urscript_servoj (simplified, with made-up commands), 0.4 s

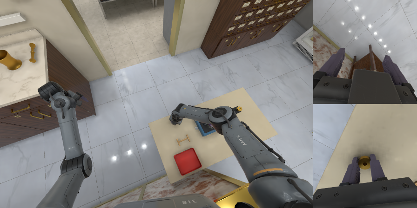R joints 53 13 -124 49 -36 -4 -13, 422 -179 14, 0 0 -100, -52 -86 0, 27. L joints 20 14 9 88 26 -112 16, 508 431 332, 0 0 -100, 81 -58 0, 94. Torso joints 643. Base. Camera 216 -6 1010, 36 -4 -93, -11 -99 0
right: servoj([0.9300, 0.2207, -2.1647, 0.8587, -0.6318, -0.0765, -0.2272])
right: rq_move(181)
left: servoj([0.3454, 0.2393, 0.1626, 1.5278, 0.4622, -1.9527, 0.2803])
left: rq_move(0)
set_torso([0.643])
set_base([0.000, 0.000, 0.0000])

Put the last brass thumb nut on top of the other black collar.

right: servoj([0.9453, 0.2373, -2.1603, 0.8939, -0.6406, -0.0897, -0.2193])
right: rq_move(254)
